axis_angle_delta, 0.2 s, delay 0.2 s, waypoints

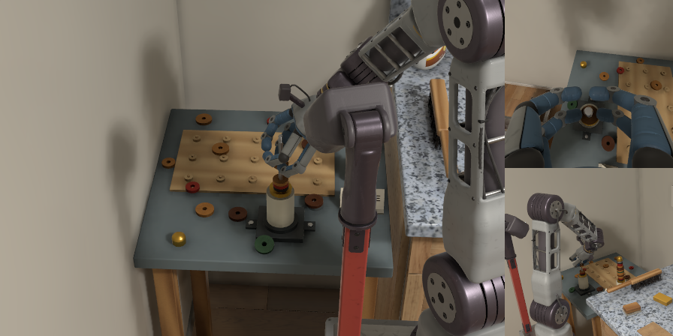R 612 328 163, -11 67 -73, 99 17 1, 9, tips 19 -16 129, 18 8 128, -18 18 131, -18 -18 131. Camera -563 249 1118, 77 7 -64, 8 -100 -2

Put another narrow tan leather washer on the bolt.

position: 0.0 0.0 -2.4; rotation: -0.90 -0.36 -0.23 0.1; gripper: 0.9; thumb: 0.0 -0.1 0.0; index: 0.0 0.1 0.0; middle: 0.0 -0.8 -0.4; ring: 0.0 0.9 -0.4
